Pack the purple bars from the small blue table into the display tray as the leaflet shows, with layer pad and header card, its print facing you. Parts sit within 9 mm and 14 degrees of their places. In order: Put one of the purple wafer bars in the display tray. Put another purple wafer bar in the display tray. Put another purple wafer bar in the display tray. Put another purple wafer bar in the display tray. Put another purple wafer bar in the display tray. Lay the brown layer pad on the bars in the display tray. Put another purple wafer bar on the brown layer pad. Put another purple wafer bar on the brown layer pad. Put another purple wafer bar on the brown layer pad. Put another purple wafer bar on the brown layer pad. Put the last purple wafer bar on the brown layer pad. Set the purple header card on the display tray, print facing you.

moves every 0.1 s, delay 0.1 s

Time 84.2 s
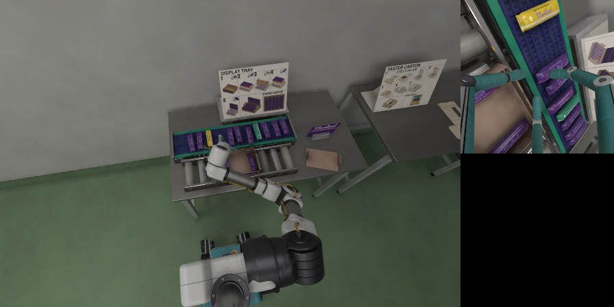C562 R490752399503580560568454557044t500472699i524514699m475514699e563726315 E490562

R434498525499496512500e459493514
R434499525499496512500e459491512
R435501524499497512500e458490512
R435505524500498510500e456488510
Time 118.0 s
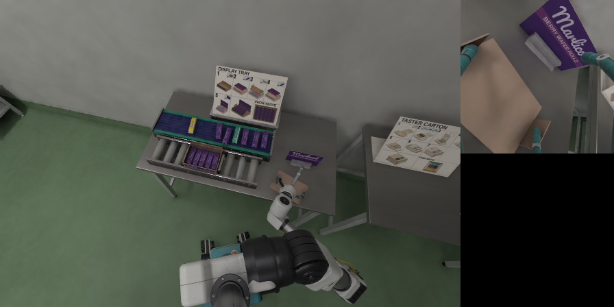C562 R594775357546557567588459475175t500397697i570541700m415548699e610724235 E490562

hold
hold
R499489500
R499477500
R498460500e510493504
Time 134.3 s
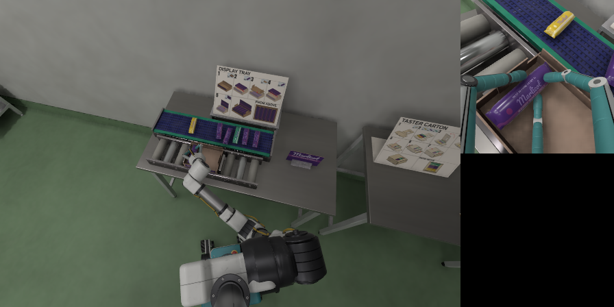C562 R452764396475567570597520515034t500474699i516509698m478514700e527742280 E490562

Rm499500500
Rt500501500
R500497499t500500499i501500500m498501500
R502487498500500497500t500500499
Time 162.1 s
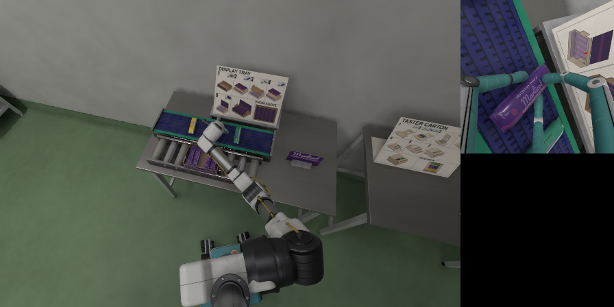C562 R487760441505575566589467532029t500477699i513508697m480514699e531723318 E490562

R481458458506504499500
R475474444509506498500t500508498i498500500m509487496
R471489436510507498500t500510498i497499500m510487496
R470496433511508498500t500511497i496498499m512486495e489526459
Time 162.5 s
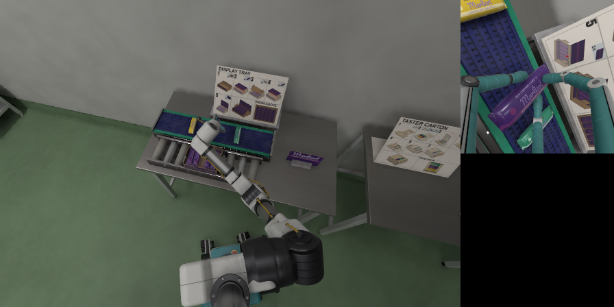C562 R481747428508570571590464525029t500477699i513508697m479513699e529729309 E490562

R468500432511508498500i497498499m511486495e489523459
R469500431511508498500e488519461
R469506433511507498500e488517461
R471514437510507498500e489515462
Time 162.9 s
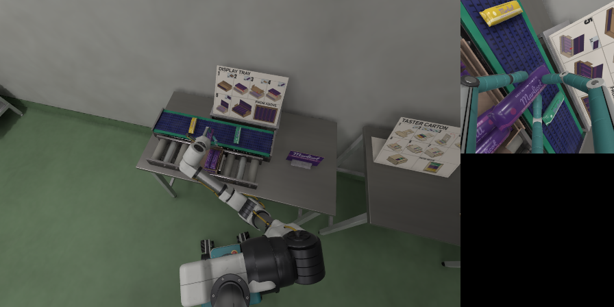C562 R472747407515561578591460513028t500477699i512508697m479513699e525736296 E490562

R477524449508506498500t500510497i499499499e493512468
R485531466e497509477
R493532483503502499500e502506487
R497528493i500500501m511486495
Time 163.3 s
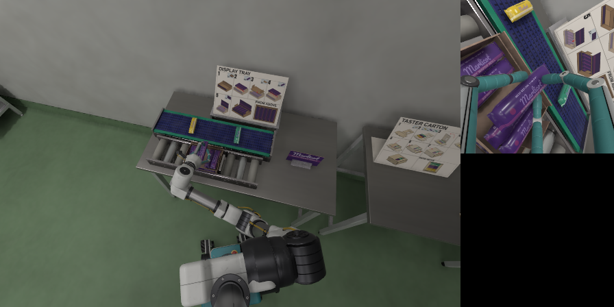C562 R466754392521554582591458504029t500477699i512508697m479512699e524739288 E490562

R499519497
R499511498
hold
hold
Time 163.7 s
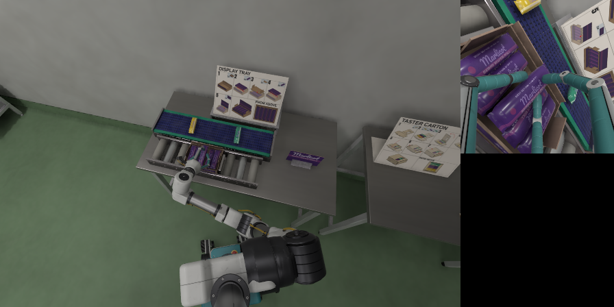C562 R465760391522553582590457503029t500477699i512508698m479512699e525740287 E490562

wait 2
R500498499t499508498i500499500m509490497
Rt500503499i500499500m503497499
Rt500499500i501500500m499500500
R499498499t500499500i501501500m499500500
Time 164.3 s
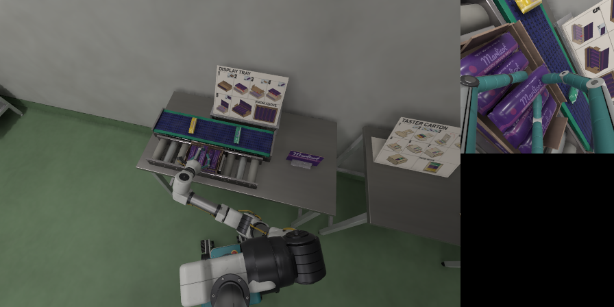C562 R465760391522553582590457504030t500476699i512507698m478513699e525740287 E490562

Rt500498500i502502500m498500500
Rt500498500i502502500m498501500
Ri502501500
Ri503501500
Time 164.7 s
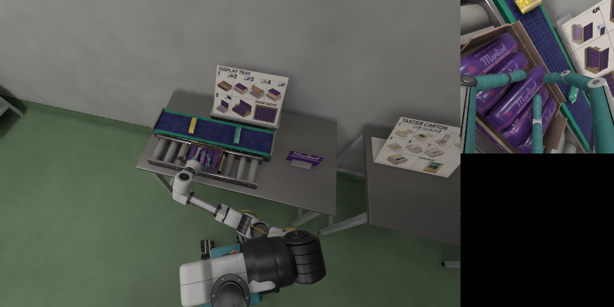C562 R465760391522553582590457504035t500473699i515509698m476514700e525740287 E490562

R500497500497499501500t500505501i500499502m505497500
R501494502492497502500t500510501m510494500
R502490503487495503500t500511500m510494500
R502487504483494503500t500506500i497498500m504497500
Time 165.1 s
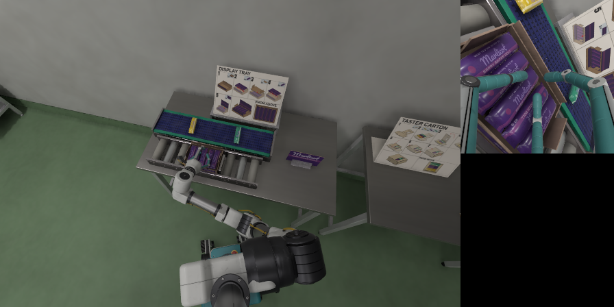C562 R465760392520557580591459507025t500481700i515509699m483510700e524739287 E490562

R502489503485495503500t500502499m501499499
R500492502t500505498i492496498m507496498
Rt500501500i499500500m502499500
Rt500502500i498499499m502499500
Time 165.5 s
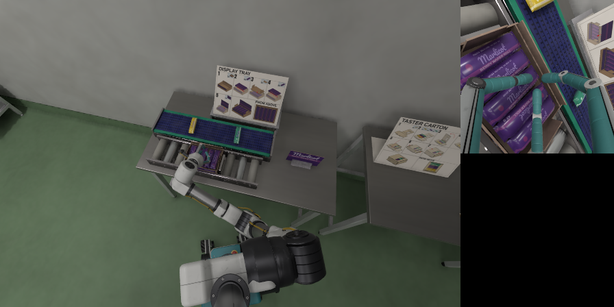C562 R466758392514569571591463517015t500486699i511507699m487507699e523738289 E490562

Rt500498501i503501501m498501501
R499499499500500500500i502501501m499501501
hold
R499503499
R500507499
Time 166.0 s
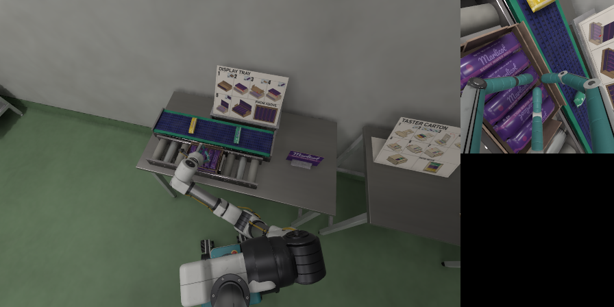C562 R465758392513569571592464518016t500486699i512507700m488507700e522738289 E490562

R500510499
R500510499
R499508498
R499506498
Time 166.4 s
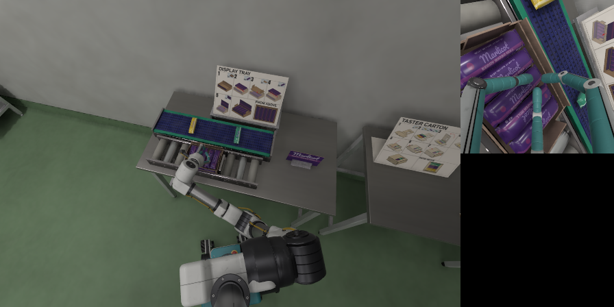C562 R466761392514569571591464518016t500486699i512507700m488507700e523739288 E490562

Re504500502
hold
R500497499
R499492499
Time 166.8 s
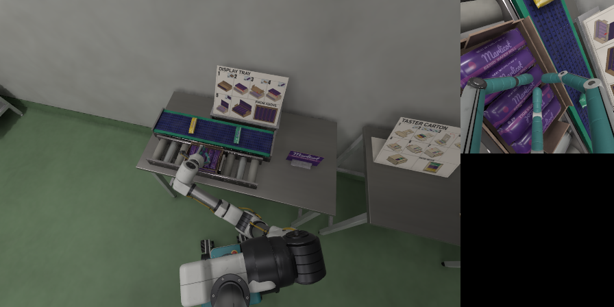C562 R466762392513569571592464518016t500486699i512507700m488507700e524739289 E490562

R499484496
R498479492
R498482492
hold
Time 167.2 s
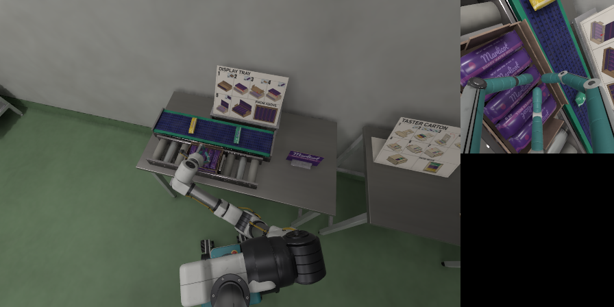C562 R465757391513569571592464518016t500486699i512507700m488507700e523738288 E490562

hold
hold
hold
R501488501500499500500t500494500i505503500m495503500
R505478503t500493500i506504500m494504500
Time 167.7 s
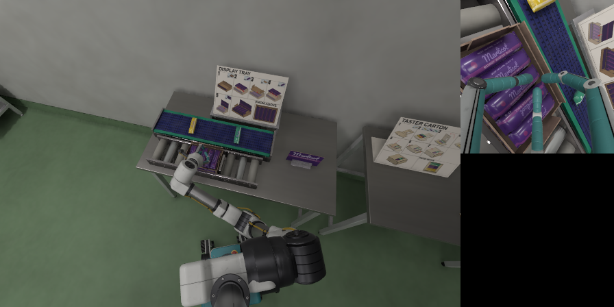C562 R465756391514569571591464518016t500485699i512507700m487507700e522738288 E490562

R522473505499495502500i505503500m495503500e517503507
R541477504499491503500e537509503
R560485502498487504500e558515496
R569490500498485505500e568516490
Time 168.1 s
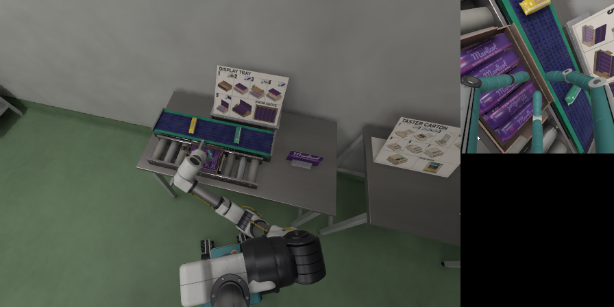C562 R471749392509570571591465522030t500479699i518511700m482511700e527739290 E490562

R573494499498484505500e573513487
R573496499498484506500e576509486
R572496499498483505500e577503485
R572496499498483505500e578498485
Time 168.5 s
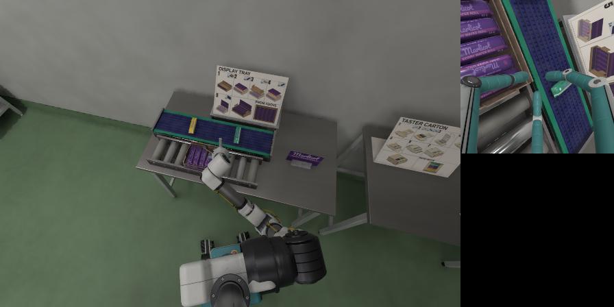C562 R495748392490572569587473541030t500479699i518511700m482511700e555744285 E490562

R572496499498483505500e578492484
R572497499498484505500e579486483
R571497499498484505500
R571496499498484505500
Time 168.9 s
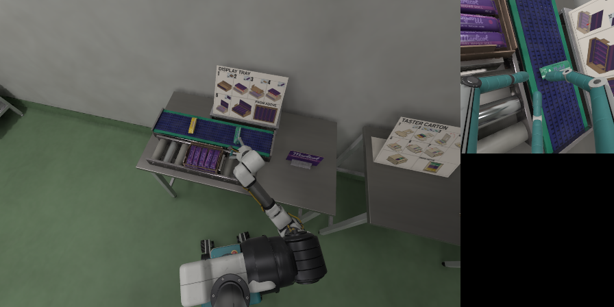C562 R517747392474573564579479557030t500479699i518511700m482511700e580741279 E490562

R571496499497483506500
R572496500497483506500
R572496500497483506500
R571496500498484506500
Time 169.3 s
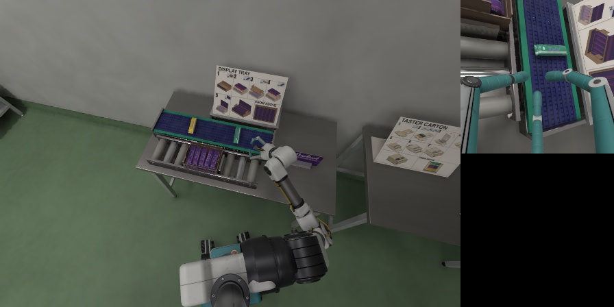C562 R539747392458572555568485572030t500479699i518511700m482511700e602731274 E490562

R571496500498484506500
R571496500498484506500e539466499
R571496501497483506500e532468507
R570497501497483506500
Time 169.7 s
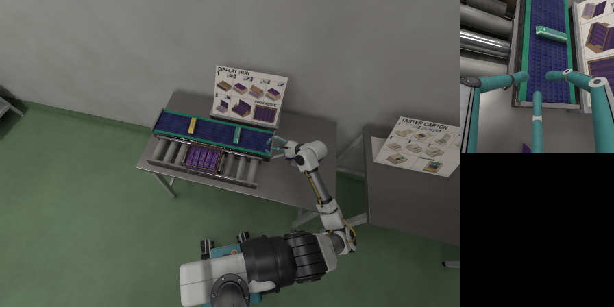C562 R562746392445570544555491583030t500479699i518511700m482511700e616720272 E490562

R570496501498483506500
R570496501498483505500
R570497500498484505500
R570500500498485505500
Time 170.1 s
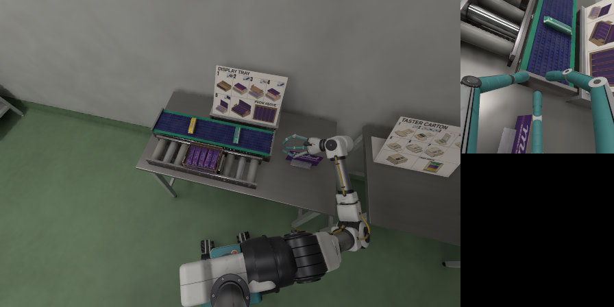C562 R584746392433567531538496592030t500479699i518511700m482511700e622710280 E490562

R568508500498487504500
R564516499499490503500
R553522498
R542523497
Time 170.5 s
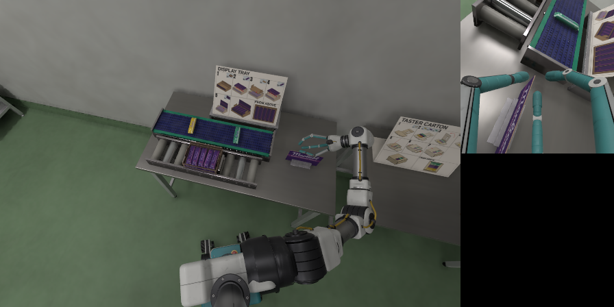C562 R605749391426564519525500597030t500479699i518511700m482511700e622701292 E490562

R525517496
R512508497
hold
hold
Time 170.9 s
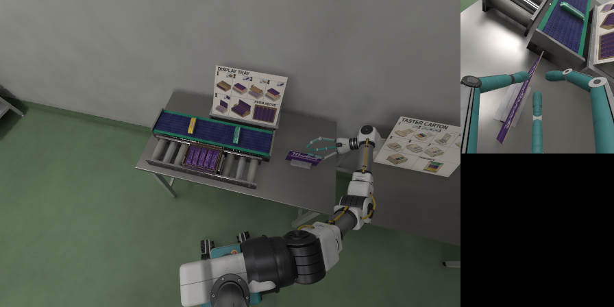C562 R614755391425564518524500597030t500479699i518511700m482511700e621699296 E490562

hold
hold
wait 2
R498498497
hold
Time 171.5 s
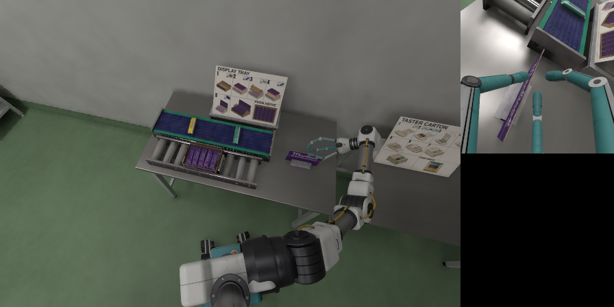C562 R614755391426564518524500597030t500479699i518511700m482511700e621699296 E490562

hold
hold
R497506498
R496514497
R495521497
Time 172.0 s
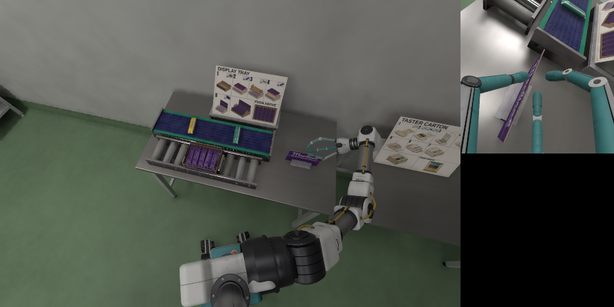C562 R614756391426564518524500597030t500479699i518511700m482511700e621700297 E490562

R495522497
R495519497
R496515497
R497509497
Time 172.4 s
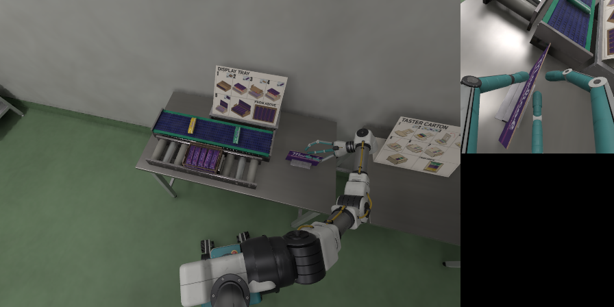C562 R613763390425564518524500597030t500479699i518511700m482511700e619702298 E490562

hold
hold
hold
hold
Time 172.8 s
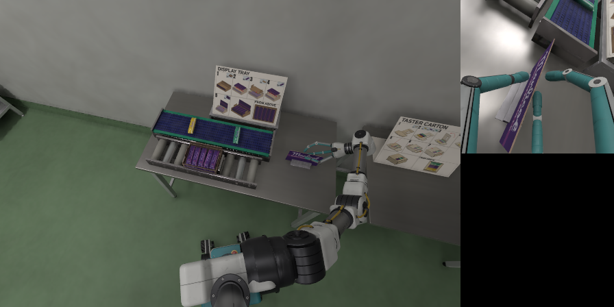C562 R613765390426564518524500597030t500479699i518511700m482511700e618702298 E490562

Rt500502500i497498500m503498500
Rt500505500i495497500m505497500
Rm505497500
Rt500505500i495497500m505497500
Rt500504500i495497500m505497500
Rt500504500i495497500m505497500
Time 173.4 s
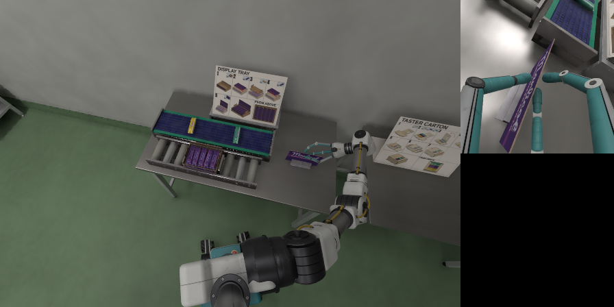C562 R613765390426564518524500597016t500485699i512507700m488507700e618702298 E490562

Rt500505500i495497500m505497500
Rt500504500i495497500m505497500
Rt500505500i495497500m505497500
Rt500501500i496497500m504497500
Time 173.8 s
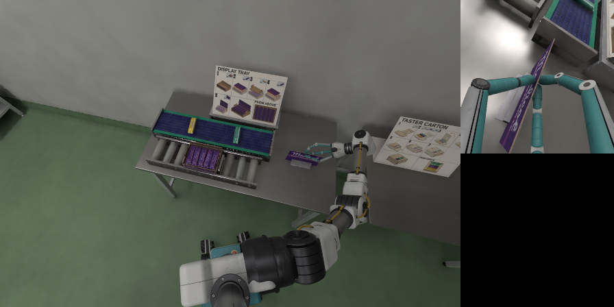C562 R613765390426564518524500597003t500490699i506504700m494504700e618702298 E490562

Rt500505498i492496496m508495496
Rt500512495i485491492m515491492
Rt500517493i480489489m521488489
Rt500515494
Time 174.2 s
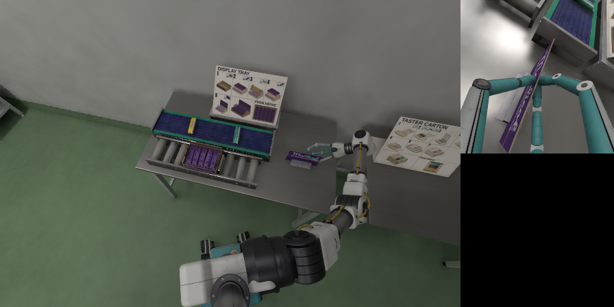C562 R613765390426564518524500597000t500492699i504502699m496502699e618702298 E490562

R498496498t500515494i480489490
R498488498
R499476498
R499460497
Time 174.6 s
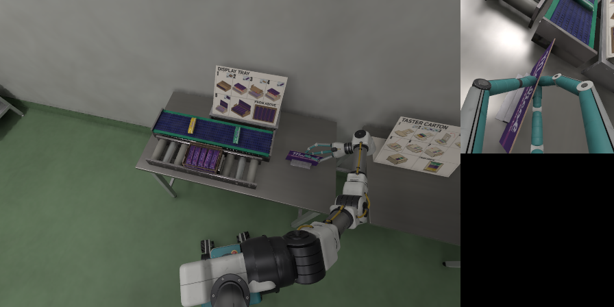C562 R613764390426564519524500597000t500492698i504502699m496502699e619702297 E490562

R499447497
R498436498
R495432498
R483434500
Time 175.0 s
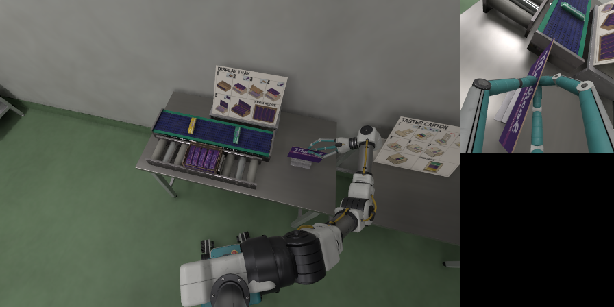C562 R613747390426565519524500597000t500493698i504502699m496502699e624698293 E490562

R468443501
R450460502
R438476504
R431489504
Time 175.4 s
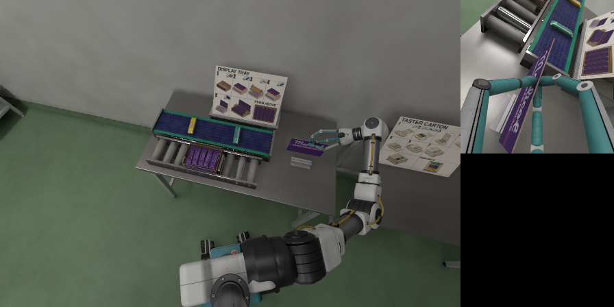C562 R602730391426565519524500597000t500493698i504502699m496502699e625698290 E490562

R428494505
R428496505
R428496505500499502500
R428495505
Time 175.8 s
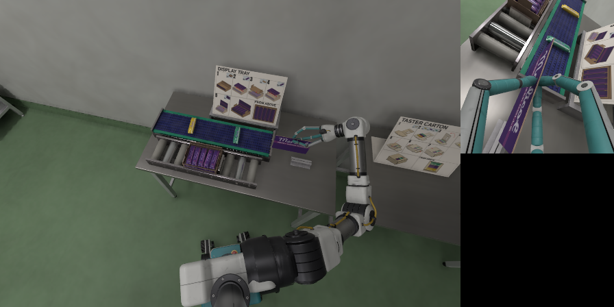C562 R580729393426565518524500597000t500493698i504502699m496502699e621704291 E490562

R428496505
R427496506
R428496506
R427496505
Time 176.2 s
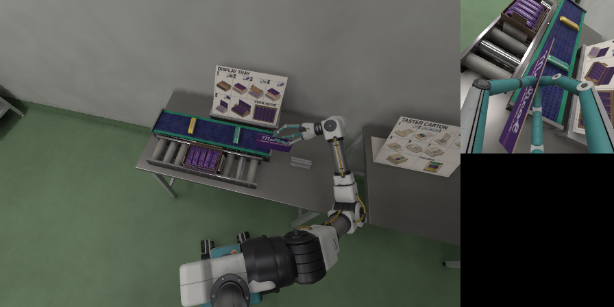C562 R557728395425564517523501597000t500493698i504502699m496502699e615709295 E490562

R428495505
R428495505
R428496505
R428496506501500501500
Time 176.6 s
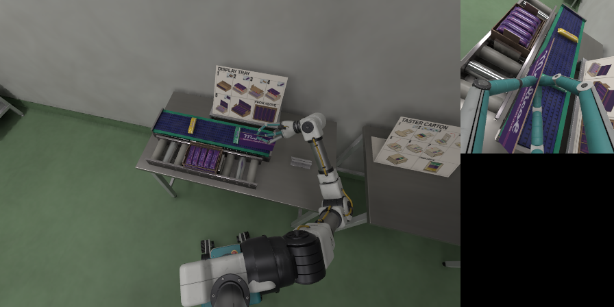C562 R534727398425564517523501597000t500493698i504502699m496502699e606713302 E490562

R427496505
R428496505
R428496505
R428496505
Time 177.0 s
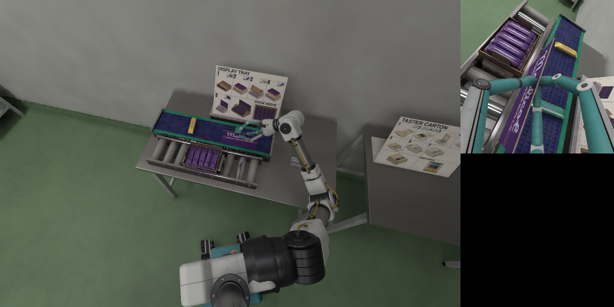C562 R511726400425564517523500597000t500493698i504502699m496502699e595717309 E490562

R428496506
R428497506
R429499505
R434506504501499501500
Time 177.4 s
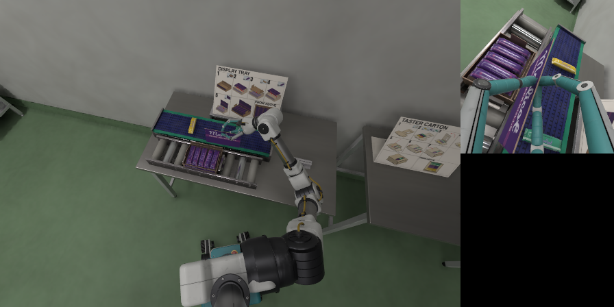C562 R488726402425563517523500597000t500493698i504502699m496502699e581718317 E490562

R442513504
R456518502
R469517501
R483512500
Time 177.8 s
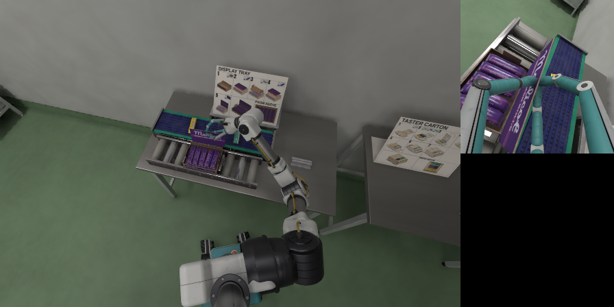C562 R472729404424563517522500598000t500493698i504502699m496502699e572720320 E490562

hold
R497502499
hold
hold
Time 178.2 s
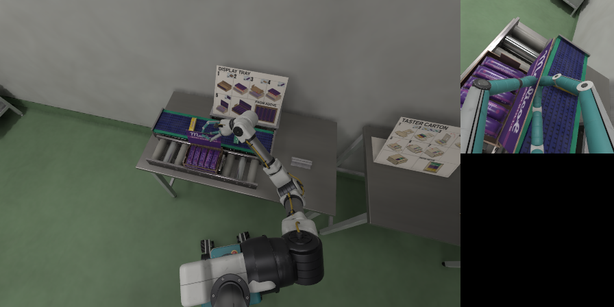C562 R468733404424563517522500598000t500493698i504502699m496502699e569721319 E490562

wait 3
R500499499
hold
hold
R500500500501501499500
R499502500502503497500
R499503500503504496500
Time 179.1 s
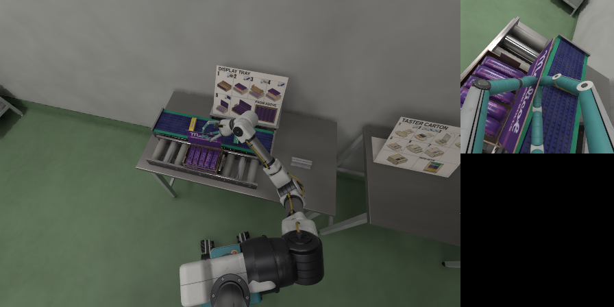C562 R468733404424563518522499597000t500493698i504502699m496502699e569721319 E490562

R499504500
R499505500
R500505501
R501506502500500501500
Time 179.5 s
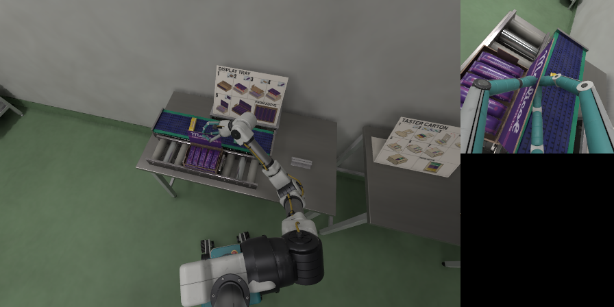C562 R468735405427565522525496597000t500493698i504502699m496502699e569722318 E490562

R502505502
R503505501501501502500
R503505499501501502500
R504505498501501502500
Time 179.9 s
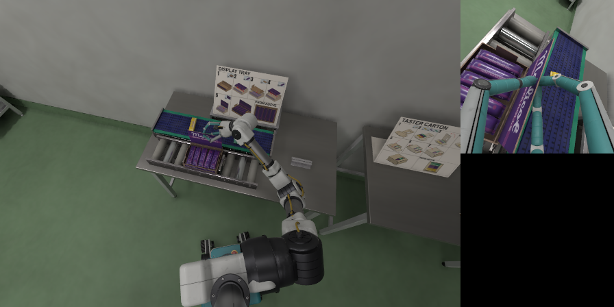C562 R469737406426564522526497597000t500493698i504502699m496502699e570723317 E490562

R504504498501501502500
R504504498
R502505498
R500505498
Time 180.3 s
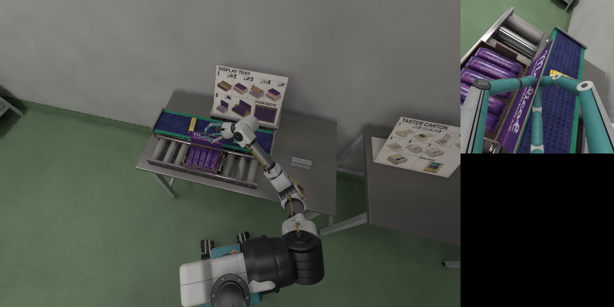C562 R470739406425562523527496596000t500493698i504502699m496502699e571724315 E490562

R499505498
R498506498
R498506499
R497506499499500499500
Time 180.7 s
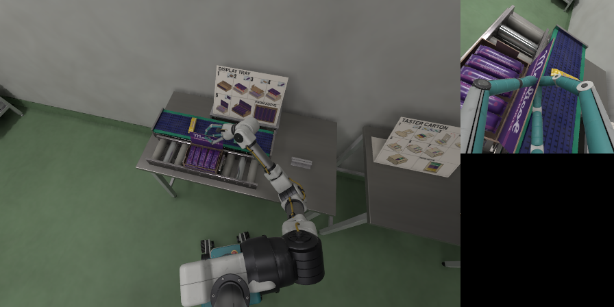C562 R470741406425562523527496596000t500493698i504502699m496502699e571725314 E490562

R497505499499500498500
R497505499
R497505499500500498500
R497506499500500498500
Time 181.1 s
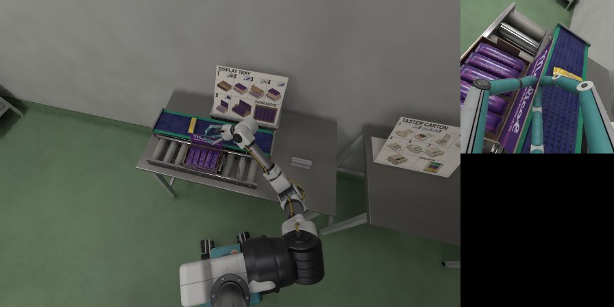C562 R470743406426563523527497596000t500493698i504502699m496502699e570725315 E490562

R497506499500500497500
R497506499
R498505499
R498506499
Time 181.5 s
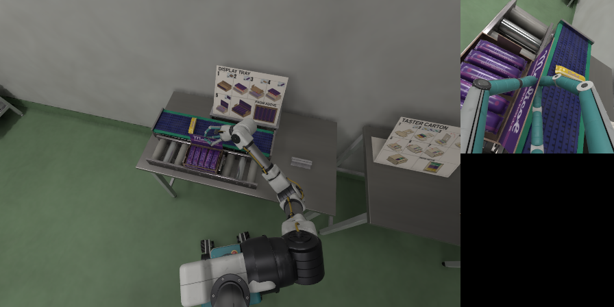C562 R469746406427565523527496596000t500493698i504502699m496502699e569725315 E490562

R499506499500500499500
R498506499
R499506499
R498506499
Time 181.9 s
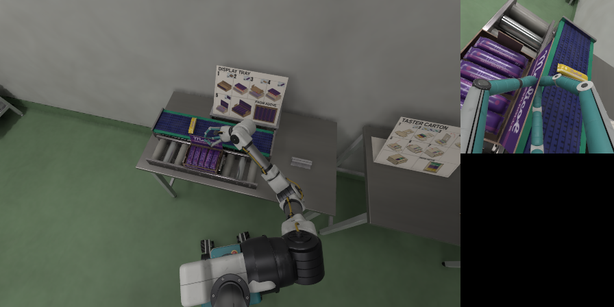C562 R469748406428566522527496596000t500493698i504502699m496502699e569725315 E490562

R499506498
R499505498
hold
R499500499
